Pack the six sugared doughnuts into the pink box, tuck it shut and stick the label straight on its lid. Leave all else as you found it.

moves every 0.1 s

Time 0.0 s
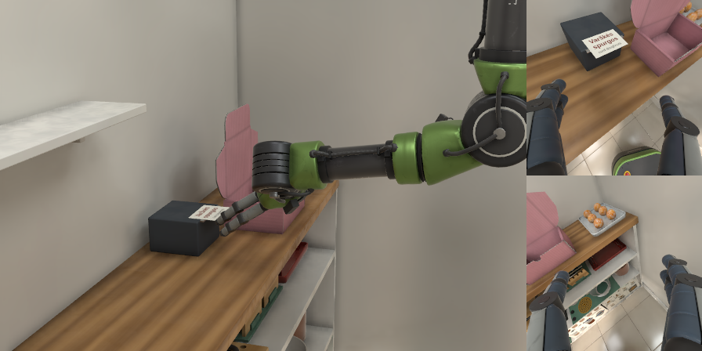C516 R582612645434550556573522565126t500425646i512574647m488574647e653552550 L491612558460566564584497555126t500575645i512426647m488426647e577553484

R501499499t500501500i500499500m500499500 L501499499t500499500i500501500m500501500
R497498499501498499500t500509500i500491500m500491500 L502494499500504503500t500491500i500509500m500509500
R490495498501495497500t500512500i500488500m500488500 L504485497499509507500t500488500i500512500m500512500
R484492496502492494500t500511500i500489500m500489500 L505478496499514511500t500489500i500511500m500511500
R481489493503491492500t500502500i500501500m500501500 L506474495498517513500t500498500i500500499m500500499
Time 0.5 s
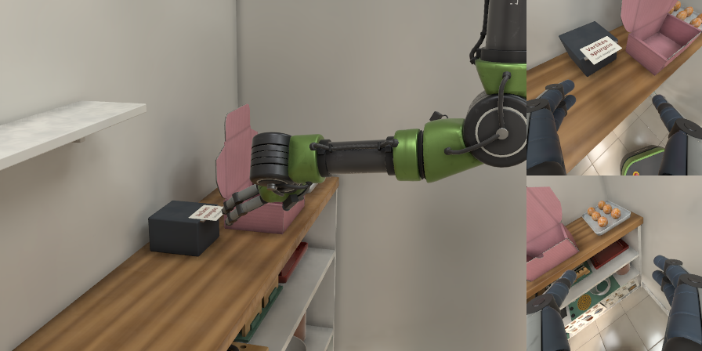C516 R580611645433552554570519569109t500436646i512562647m488562647e653552551 L492609558461564567588503548110t500564646i512437647m488437647e578553484

R482487488504492491500t500510501i500493501m500493501 L506472495498519514500t500489501i500508501m500508501
R483485483505494490500t500503500i500497500m500497500 L506471495497519514500t500497500i500503500m500503500
R486484477505497490500t500510501i500492501m500492501 L506470495497519513500t500488502i500510502m500510502
R488482472505499490500t500523500i500482501m500482501 L507469495497519513500t500476500i500520501m500520501
R492485476505500492500t500503500i500498500m500498500 L505475496497515510500t500495500i500504500m500504500
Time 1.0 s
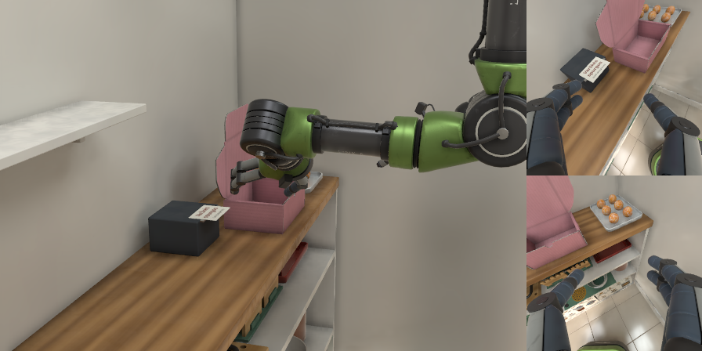C516 R572605636438558553567503574081t500453647i512551648m488551648e658551548 L495595556469559575595524520078t500546648i512451648m488451648e578553484

R496490484t500513500i500489500m500489500 Lt500508498i500495498m500495498
Rt500485498i500509498m500509498 L502493499i500488498m500488498
Ri500508498m500508498
hold
hold
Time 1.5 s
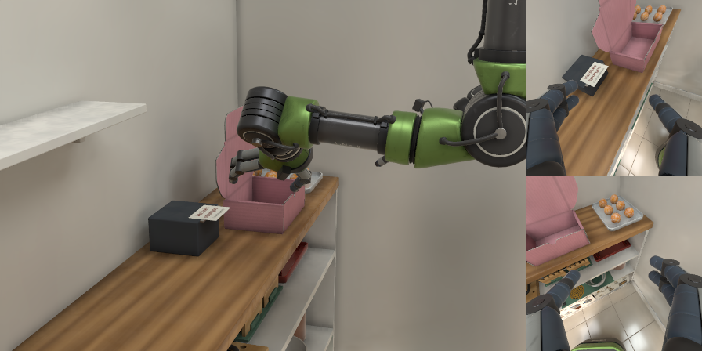C516 R571603634440559554567500574099t500441645i512557647m488557647e662550546 L495593556471559575595527515101t500559646i512442646m488442646e577553484

Ri500502500m500502500
hold
R502499499
R502498499 L502499499
hold
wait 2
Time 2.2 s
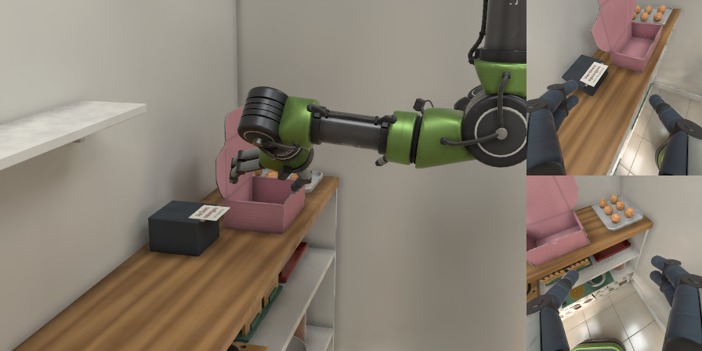C516 R572603634440559554567500574102t500440645i512559647m488559647e662550546 L496593556471559575595527515101t500559646i512442646m488442646e577553484

B500499501
B503494506
B509485514
L501499502500501501500 B516475524
B522466532
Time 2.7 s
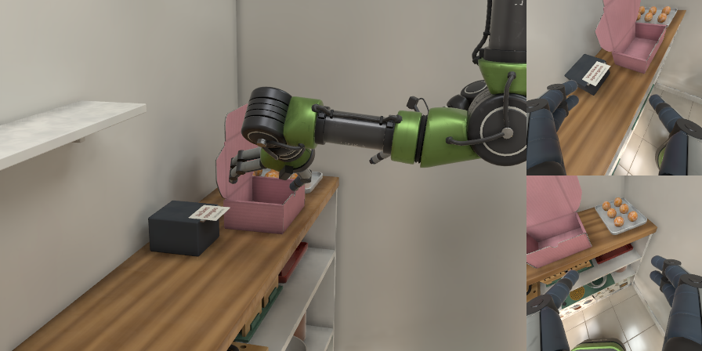C516 R567602638437558551563499578102t500440645i512559647m488559647e662550553 L495593556467559574594528520101t500559646i512442646m488442646e580553489

B527458540
L500500504 B532452547
B535448552
B537445554
B537444555
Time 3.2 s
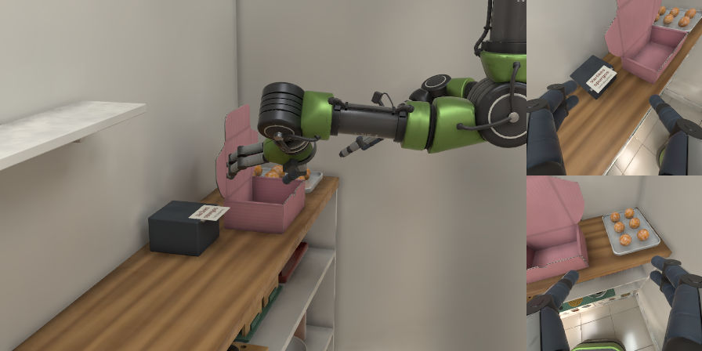C516 R549603659429559539548500588102t500440645i512559647m488559647e657550589 L493593565454559567589528536101t500559646i512442646m488442646e587553511

B537445555
B535447553
B532451548
B528457542
B524464535
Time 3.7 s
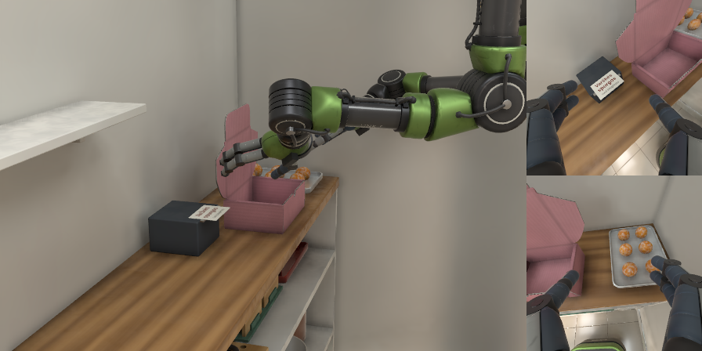C516 R529603673424559526533500594102t500440645i512559647m488559647e646550626 L489593572444559558582528550101t500559646i512442646m488442646e592553536

B518472527
B511482518
hold
hold
hold
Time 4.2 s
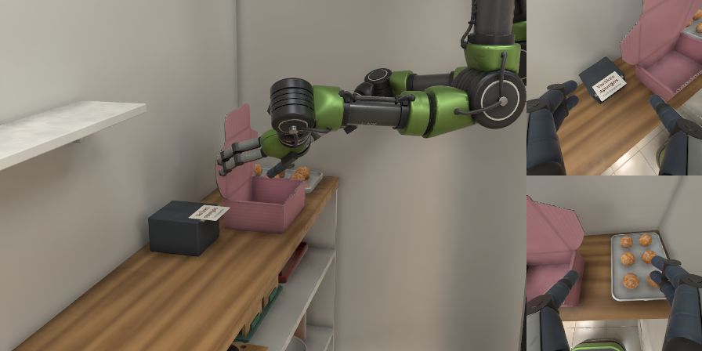C516 R522603677422559522527500596102t500440645i512559647m488559647e642550636 L488593573441559555579528554101t500559646i512442646m488442646e592553544

hold
hold
hold
hold
hold
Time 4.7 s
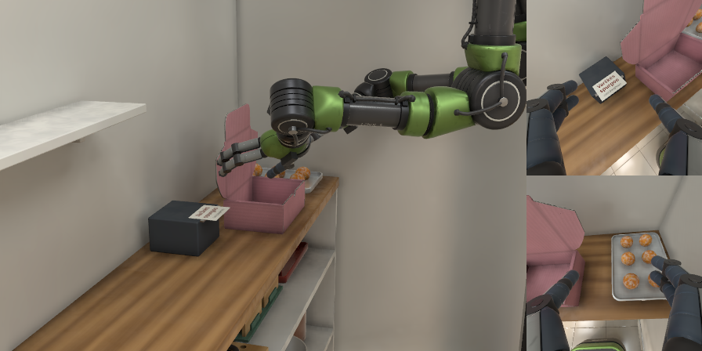C516 R522603676422559522527500596102t500440645i512559647m488559647e641550636 L487593573441559555579528554101t500559646i512442646m488442646e592553544

hold
hold
R497507503502505497500t500508500i500493500m500493500
R492514507504510495500t500513500i500488500m500488500
R492520509506515493500t500513500i500488500m500488500
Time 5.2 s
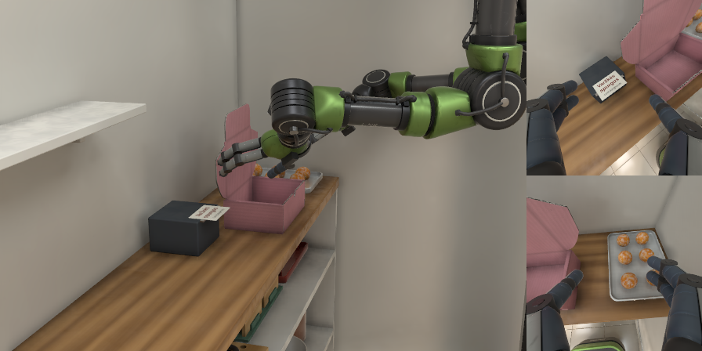C516 R520606678426561529533496594086t500449645i512551647m488551647e641550637 L488593572441559555579528554101t500559646i512442646m488442646e592553544

R496522509507516493500t500512500i500488500m500488500
R501522508508517494500t500512500i500488500m500488500
R504522507508517495500t500511500i500488500m500488500
R505521508508517495500t500504500i500497500m500497500
R504520509507516496500t500515498i500489499m500489499
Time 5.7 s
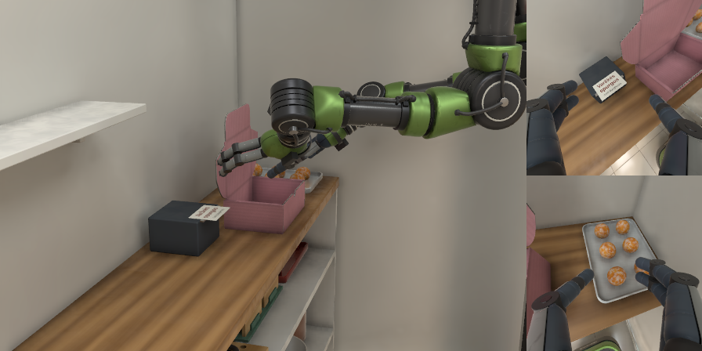C516 R521615682441562552554483582058t500462645i512538647m488538647e642551642 L488593572441559555579528554101t500559646i512442646m488442646e592553544

R503513507505511498500t500503500i500498500m500498500
Rt500515497i500487498m500487498
R501502501t500496501i500501500m500501500
R501500500500501500500i500501500m500501500
hold
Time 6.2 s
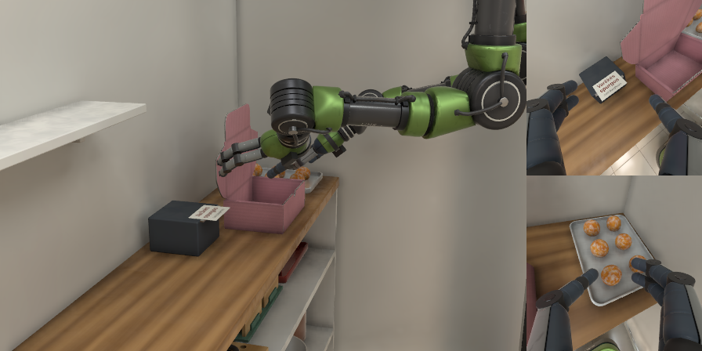C516 R521618683446561558560479577048t500467645i512533646m488533646e641551644 L488593573441559555579528554101t500559646i512442646m488442646e592553544

hold
hold
Rt500499500
R498510502
R495528505
R493538507
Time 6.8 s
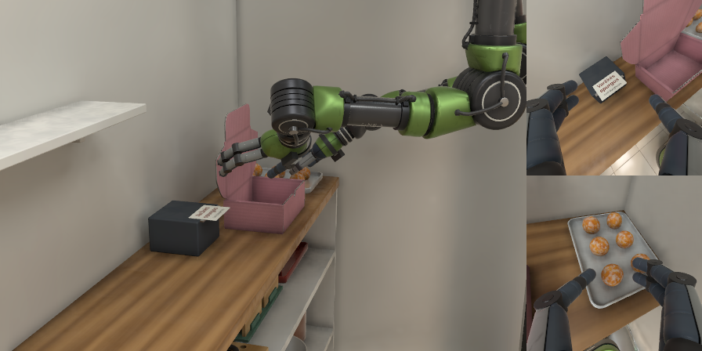C516 R520623684446561558560479577052t500465646i512534646m488534646e639551645 L488593572441559555579528554101t500559646i512442646m488442646e592553544

R494537508
R496525506
R498513503
hold
R501501500
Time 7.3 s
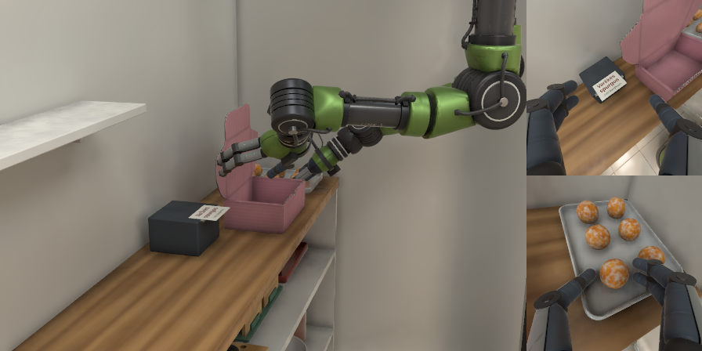C516 R518631686446561558560479577051t500465645i512534646m488534646e632553646 L488593573441559555579528554101t500559646i512442646m488442646e592553544

Rt500508500i500492500m500492500
Rt500512500i500488500m500488500
Rt500508500i500493500m500493500
Rt500502499i500499500m500499500
Rt500502499i500499500m500499500
hold
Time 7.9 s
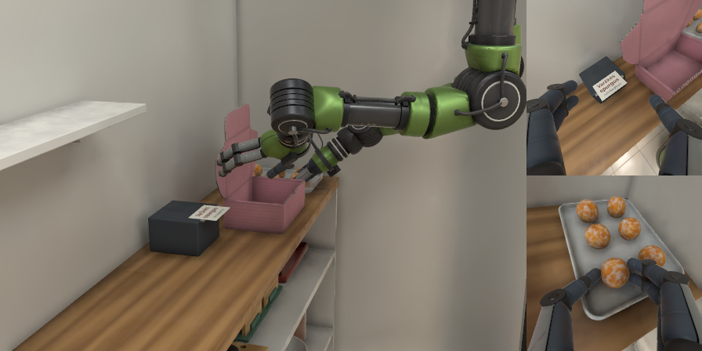C516 R518631686447562558560479577035t500474645i512526646m488526646e632553646 L488593573441559555579528554101t500559646i512442646m488442646e592553544

hold
hold
Rt500501500
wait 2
R502481498
R503464494500499499500
R499455479496496495500
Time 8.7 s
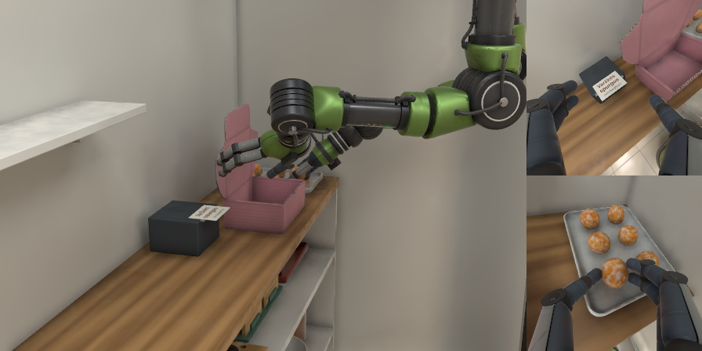C516 R518627685446562558560479578033t500475645i512525646m488525646e634552645 L488593573441559555579528554101t500559646i512442646m488442646e592553544

R494459464492492491500
R489467453489489487500
R487474448487487486500
R485479446487486485500
R485482445486485485500
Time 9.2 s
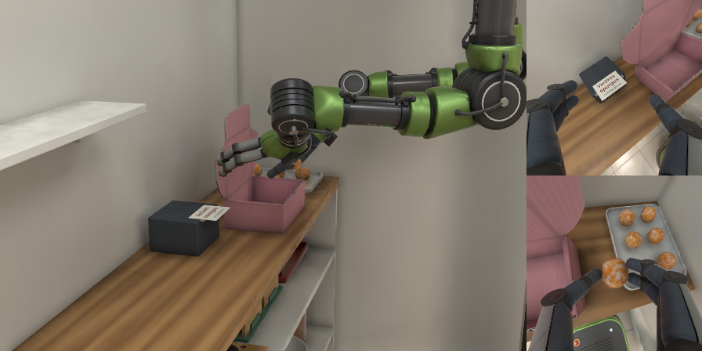C516 R514613665451579538543483589033t500475645i512525646m488525646e634552647 L488593573441559555579528554101t500559646i512442646m488442646e592553544

R485486444486485485500
R485489444486485485500
R485493444486486484500
R484495444486486484500
R483497444486486484500
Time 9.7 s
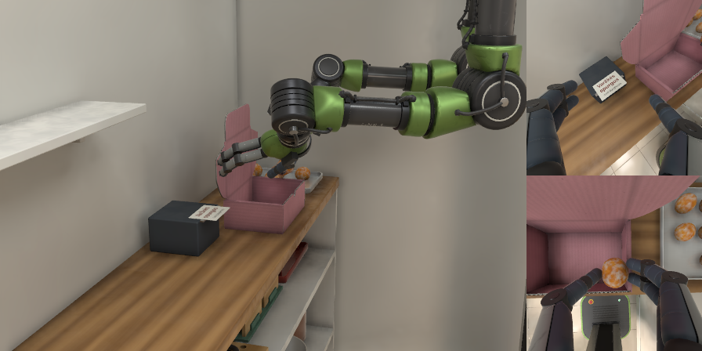C516 R507610642465593513521494598033t500475645i512525646m488525646e619553650 L488593572441559555579528554101t500559646i512442646m488442646e592553544

R483499444486485485500
R484501445485485485500
R485501448486486486500
R490500462490490490500
R495499479494495494500
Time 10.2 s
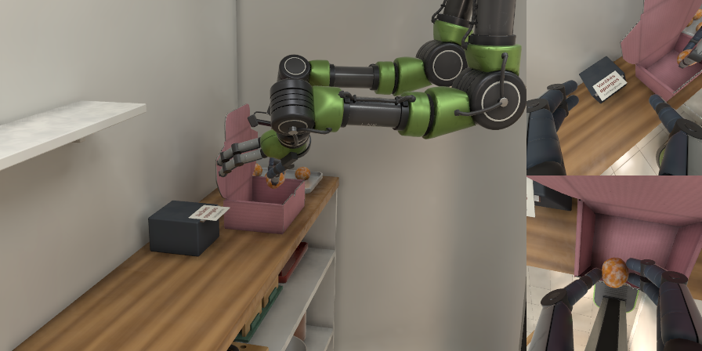C516 R501611621483598492504509600033t500475645i512525646m488525646e599551648 L487593572441559555579528554101t500559646i512442646m488442646e592553544

hold
hold
hold
hold
hold
hold
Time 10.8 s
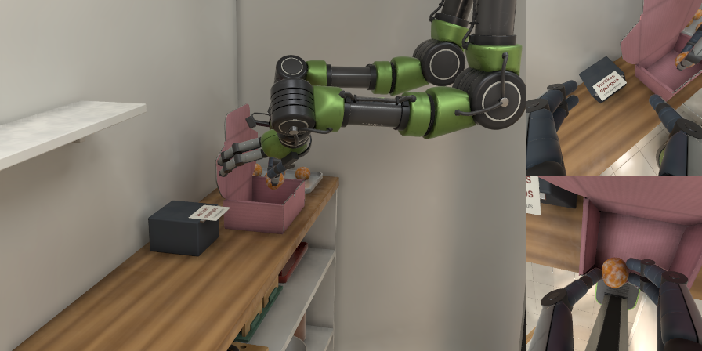C516 R501610620484598490503511599033t500475645i512525646m488525646e597551648 L488593572441559555579528554101t500559646i512442646m488442646e592553544

R500500501
hold
hold
hold
R501516501
R501532501
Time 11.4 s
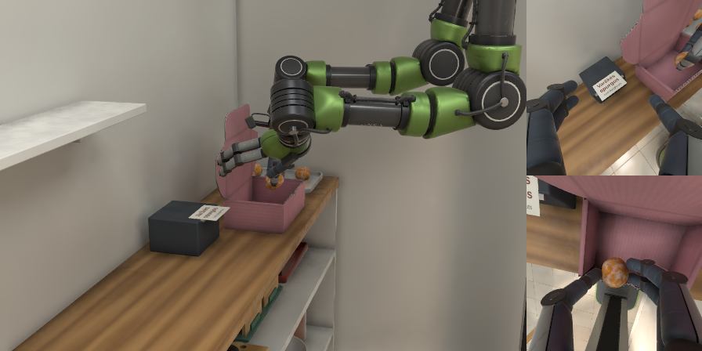C516 R501611620484598490503511599033t500475645i512525646m488525646e596550648 L488593572441559555579528554101t500559646i512442646m488442646e592553544

R502544501500499500500
R502545501
R502538500
R501529500
R501518500t500499500i500501500m500501500
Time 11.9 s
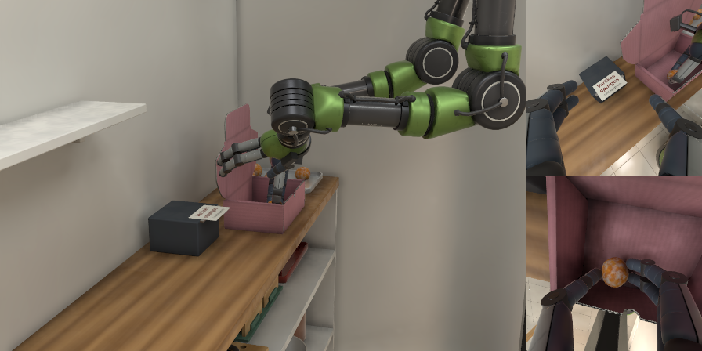C516 R501628621485598490502511599033t500475645i512525646m488525646e593549648 L488593572441559555579528554101t500559646i512442646m488442646e592553544

Rt500495500i500504500m500504500
Rt500493500i500506500m500506500
Ri500506500
hold
Ri500502500
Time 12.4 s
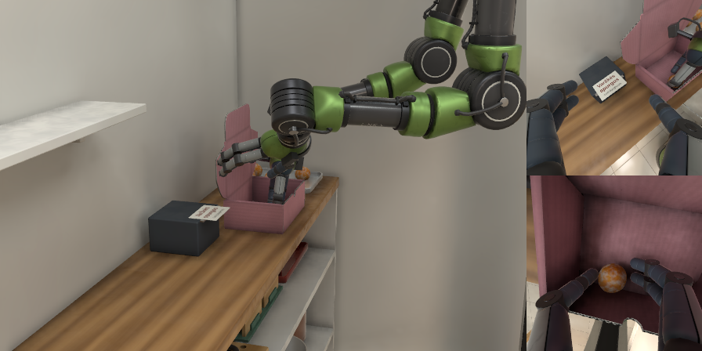C516 R501631620484598490502511599046t500468645i512531646m488531647e592549648 L488593572441559555579528554101t500559646i512442646m488442646e592553544

hold
hold
hold
R502477501t500497500i500503500m500503500
R503456505501501501500
R508450522504505505500
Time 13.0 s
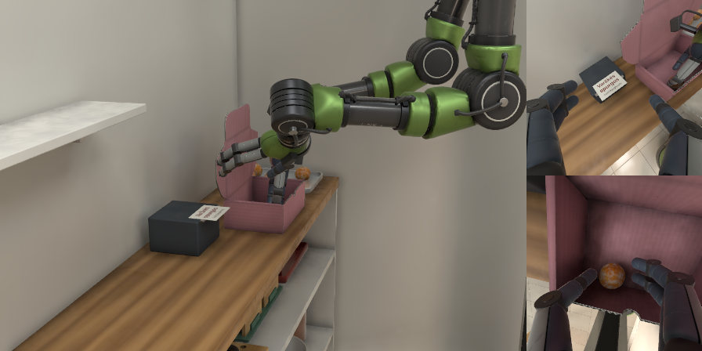C516 R501625621484598490502510599050t500466645i512533646m488533646e594550648 L488593572441559555579528554101t500559646i512442646m488442646e592553544

R515459542507509508500i500501500
R521472558510512511500
R523479565511514513500
R523485567512515513500
R523490568512515514500
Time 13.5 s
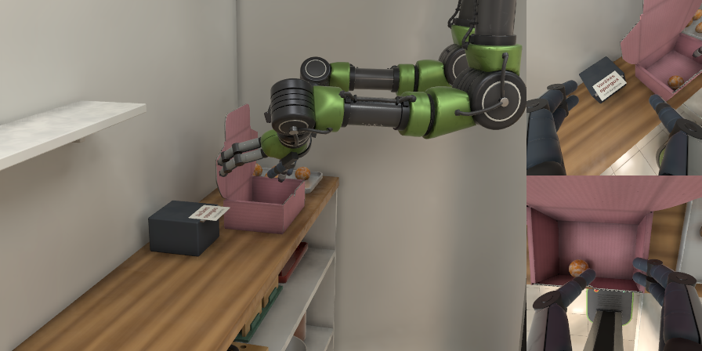C516 R508612642469595506517500598052t500465645i512534646m488534646e614553650 L488593572441559555579528554101t500559646i512442646m488442646e592553544

R523495568512515514500
R523499568512515514500
R523503568513515514500
R523506569513515514500
R523510569513515513500
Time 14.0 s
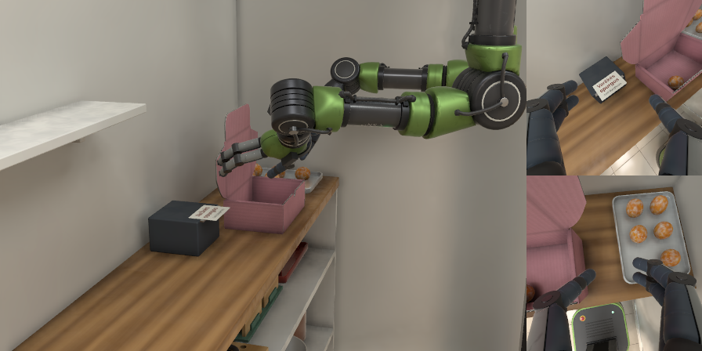C516 R516612671455585528538490592052t500465645i512534646m488534646e630553646 L488593572441559555579528554101t500559646i512442646m488442646e592553544

R522513568512516513500
R522515568512516513500
R522516564512515513500
R517512546509511509500
R510507525506506505500
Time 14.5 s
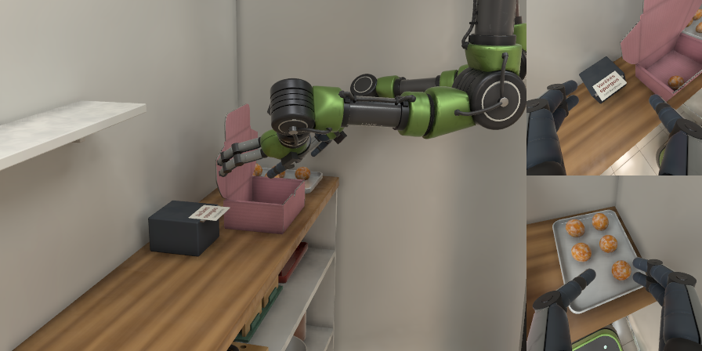C516 R524616695450572548557485581052t500465645i512534646m488534646e634552641 L488593573441559555579528554101t500559646i512442646m488442646e592553544

R505503509
hold
hold
hold
R498519505
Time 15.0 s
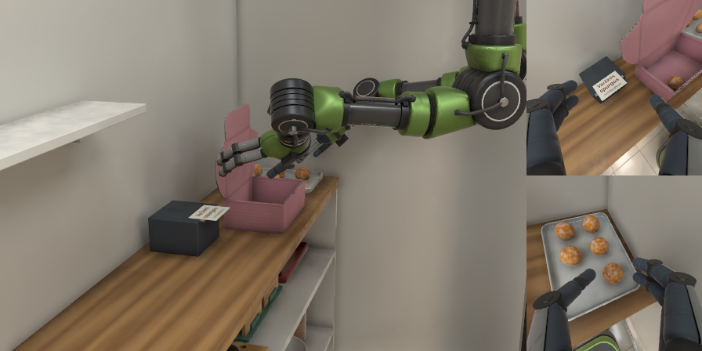C516 R525618700449569552560484579052t500465645i512534646m488534646e635552641 L488593573441559555579528554101t500559646i512442646m488442646e592553544

R495536510
R494542512
R494533509
R497519505
hold
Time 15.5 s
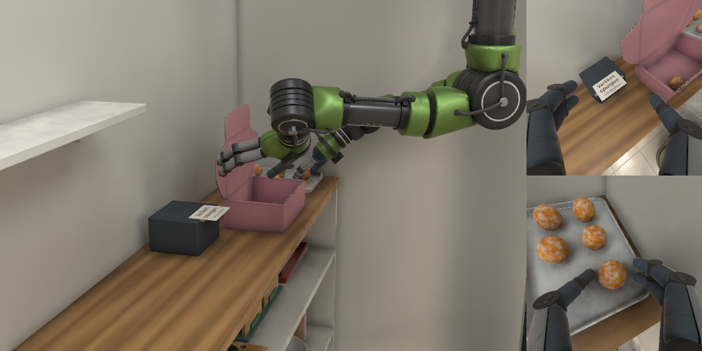C516 R523631703449569552560484579052t500465645i512534646m488534646e627553645 L488593573441559555579528554101t500559646i512442646m488442646e592553544

R501502500
Rt500504500i500496500m500496500
Rt500512500i500488500m500488500
hold
Rt500501500i500499500m500499500
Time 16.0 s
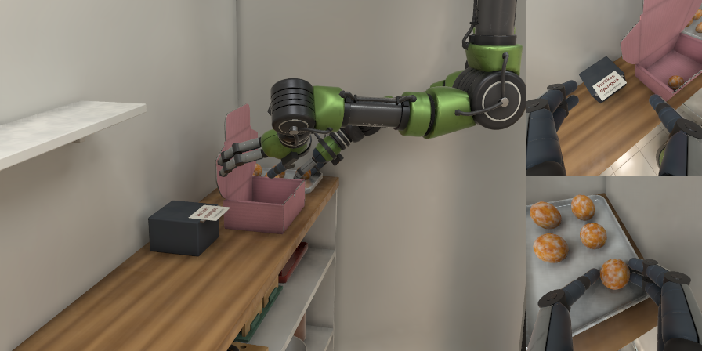C516 R523631703449569552560484579035t500473645i512526647m488526647e627553645 L488593572441559555579528554101t500559646i512442646m488442646e592553544

Rt500501500i500499500m500498500
Rt500501500i500499500m500498500
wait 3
Rt500502500
Ri500499500
hold
Ri500498500
R502489499m500498500
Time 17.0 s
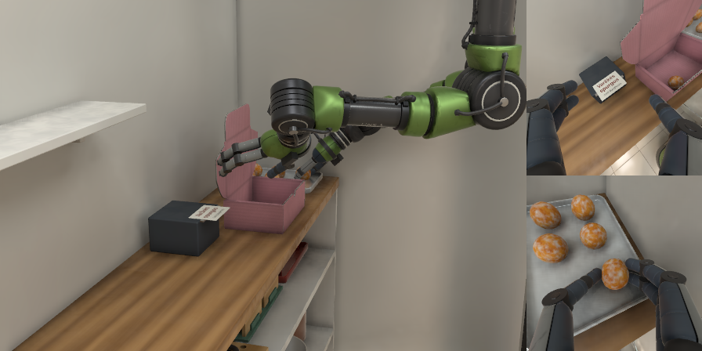C516 R523631703449569552560484579032t500475645i512524647m488524647e627553645 L488593573441559555579528554101t500559646i512442646m488442646e592553544

R503471498
R501458486498500498500t500502500
R494456468495499493500m500498499
R488463450491499488500
R483469441490499485500i500498499
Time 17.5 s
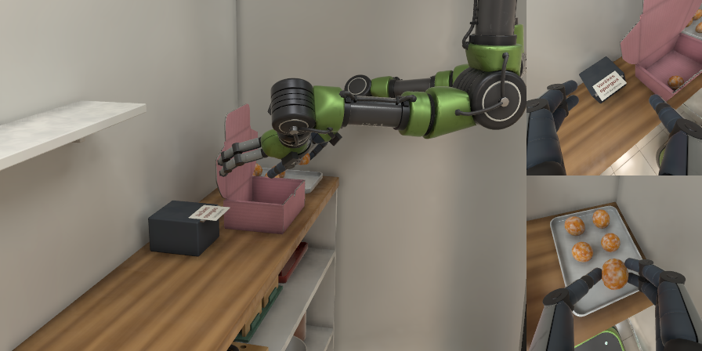C516 R521617692455576547558484580030t500476646i512523647m488523646e632552643 L488593572441559555579528554101t500559646i512442646m488442646e592553544

R481475436489499484500
R480480434488499484500i500498500
R480485432487499483500t500502499
R480489431487499483500
R481493430487498483500
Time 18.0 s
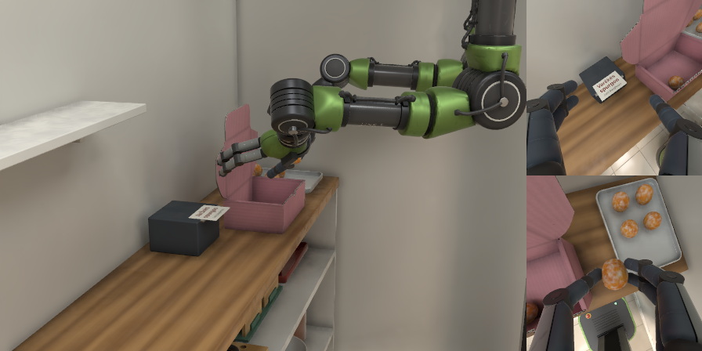C516 R513610665474591533553484583028t500477645i512522647m488522646e624553649 L488593573441559555579528554101t500559646i512442646m488442646e592553544

R480496430487498483500
R480499430487498482500
R479501430487498482500
R483501442489499485500
R490500463492499491500
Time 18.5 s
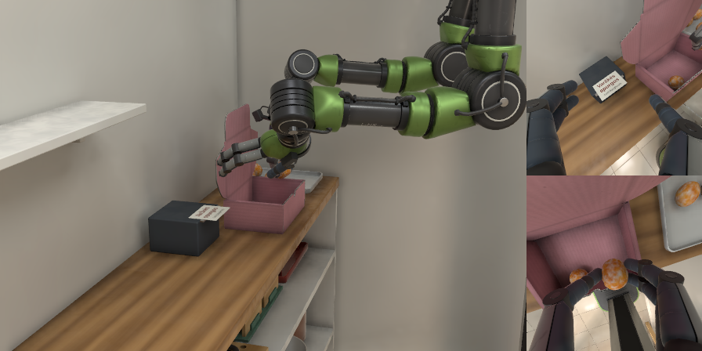C516 R505611637496598518548486587028t500477645i512522647m488522646e604552649 L488593572441559555579528555101t500559646i512442646m488442646e592553544

hold
hold
hold
hold
R500517501
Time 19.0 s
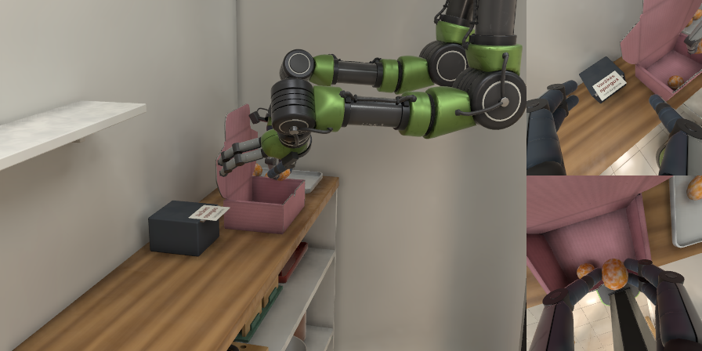C516 R505610635498599515547488587028t500477645i512522647m488522646e601551648 L488593572441559555579528554101t500559646i512442646m488442646e592553544

R500533501
R501545501
R501546500
R502539500
R502530500t500501500
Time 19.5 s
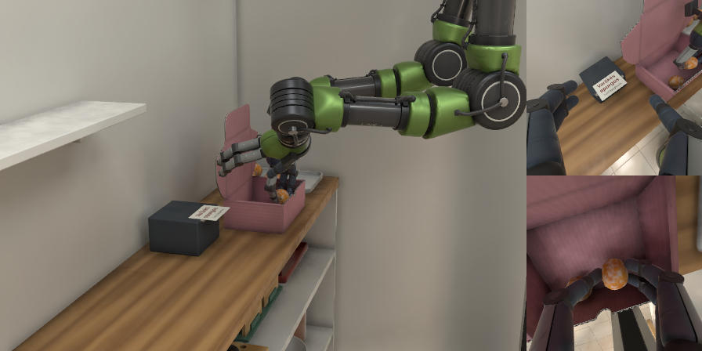C516 R504628635498599515547488587028t500477645i512522647m488522646e598551648 L488593572441559555579528554101t500559646i512442646m488442646e592553544

R501518501t500498500i500502499m500501500
Rt500494501i500506500m500506501
R501502500t500491500i500509500m500509500
Ri500508500
Rt500495500m500505500
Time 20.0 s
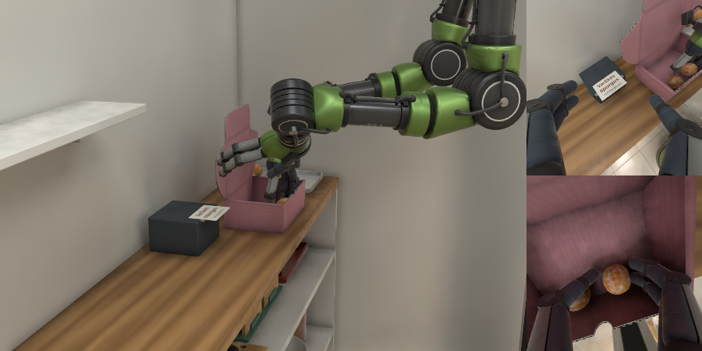C516 R504631635498599515547488587043t500469645i512529647m488529647e597551648 L488593572441559555579528554101t500559646i512442646m488442646e592553544

hold
hold
hold
hold
R501479500
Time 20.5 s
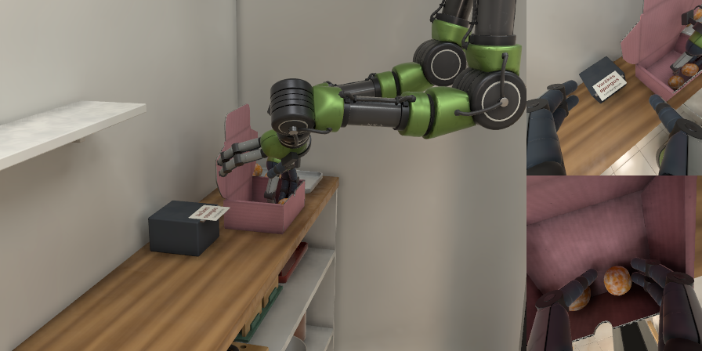C516 R504631635498599515547488587047t500468645i512531646m488531647e597551648 L488593572441559555579528554101t500559646i512442646m488442646e592553544

R501460503t500497500i500503500m500503500
R506449514503500505500
R511454529507500510500
R514463542510501514500t500499500
R512472551512501516500
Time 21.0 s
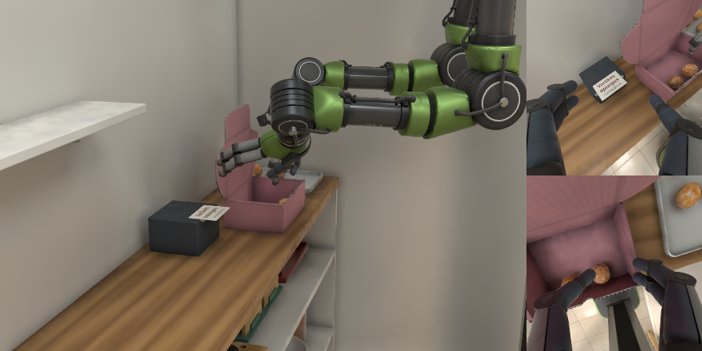C516 R507613644487597522549487586052t500465645i512534646m488534647e608553649 L488593572441559555579528554101t500559646i512442646m488442646e592553544

R508481556514502517500
R504488558515503517500
R500496558515504517500
R497503557515504516500
R496509556516505516500
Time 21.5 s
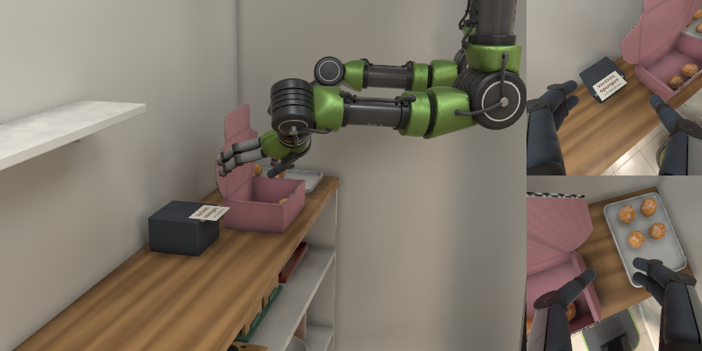C516 R507610668467585541556483581052t500465645i512534646m488534647e620553650 L488593572441559555579528554101t500559646i512442646m488442646e592553544

R495515555516505516500
R495520554516506516500
R496522550515506515500
R498517535511505510500
R500510519
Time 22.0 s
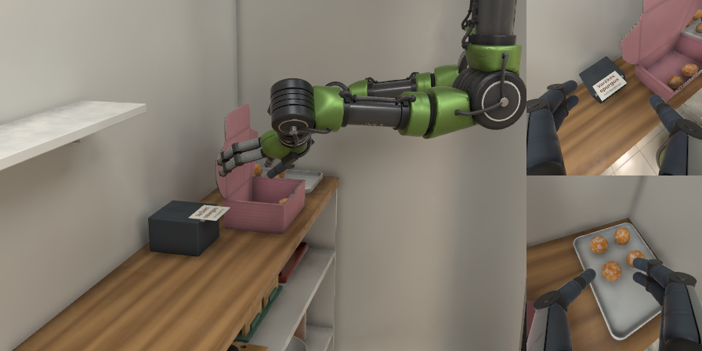C516 R505617687456569558565480573052t500465645i512534646m488534647e622553649 L488593573441559555579528554101t500559646i512442646m488442646e592553544

hold
hold
hold
hold
hold
R496519502
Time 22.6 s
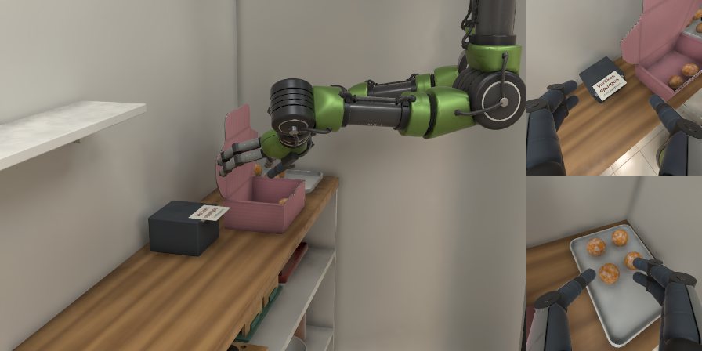C516 R504618689456567560566479572052t500465645i512534646m488534647e622553649 L488593572441559555579528554101t500559646i512442646m488442646e592553544

R492536504
R491541506
R494533506
R497519504500500501500
hold
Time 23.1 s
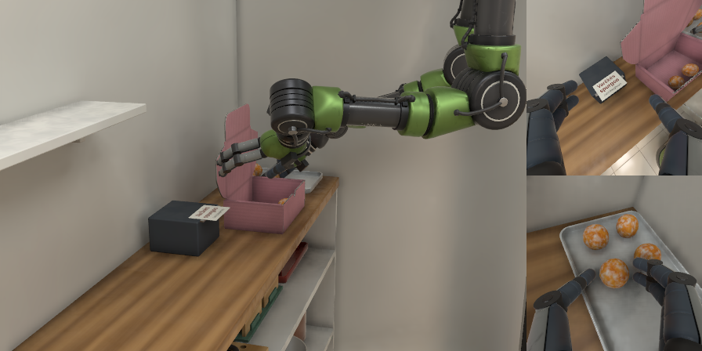C516 R501631691456567560566479572052t500465645i512534646m488534647e614553651 L487593573441559555579528554101t500559646i512442646m488442646e592553544

hold
Rt500504500i500496500m500496500
R502500500t500512500i500488500m500488500
hold
Rt500502500i500499500m500498500
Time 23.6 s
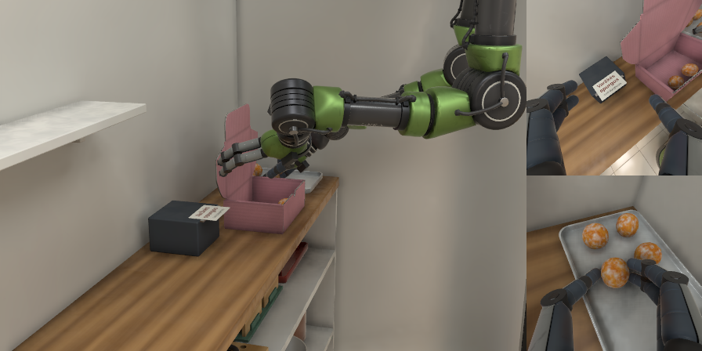C516 R502631691455566560566480572034t500474646i512525647m488525647e614553651 L488593572441559555579528554101t500559646i512442646m488442646e592553544

Rt500502500i500499500m500498500
Rt500502500i500499500m500498500
hold
hold
Rt500502499m500498499
Ri500498499m500498499
hold
Ri500498500
hold
hold
hold
R501499499
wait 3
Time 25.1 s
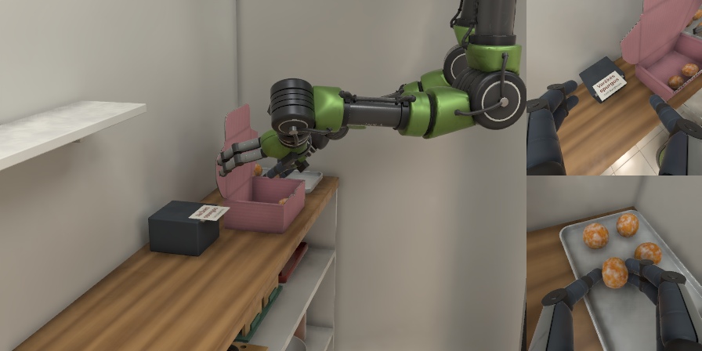C516 R502631691455566560566480572031t500476645i512523647m488524646e614553651 L488593573441559555579528554101t500559646i512442646m488442646e592553544

R502482498
R503466494500499500500
R502457481498496498500
R501459465495492497500
R499465452492488495500
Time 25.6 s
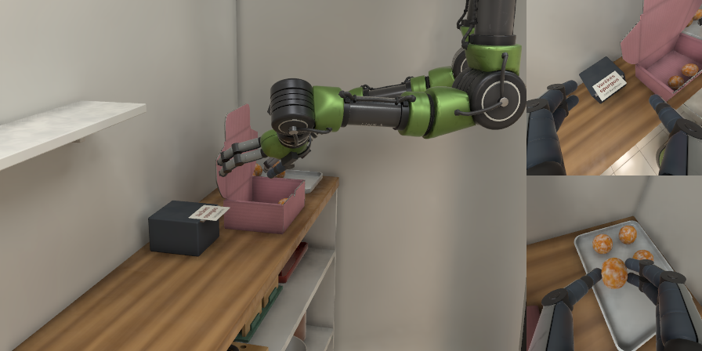C516 R502620686454568557563480575031t500476645i512523647m488523646e620553650 L488593573441559555579528554101t500559646i512442646m488442646e592553544

R497471444491485494500
R496477440490484494500
R495482437490484494500
R496487436490483494500
R495490435489483494500
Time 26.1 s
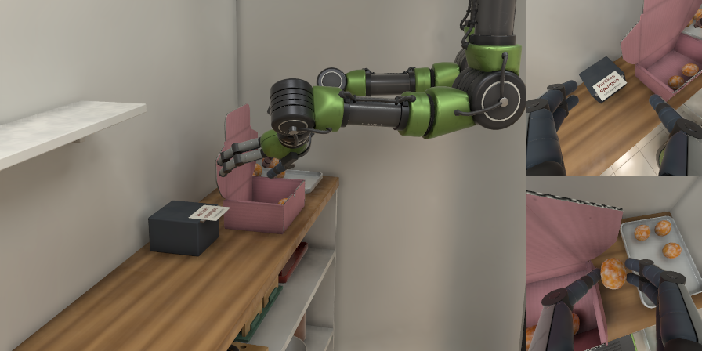C516 R500611661450579537544486589031t500476645i512523647m488523646e621553649 L488593573441559555579528554101t500559646i512442646m488442646e592553544

R496494435489483493500
R495497435489483493500
R495501435489482493500
R495502438489483494500
R497502455492488496500
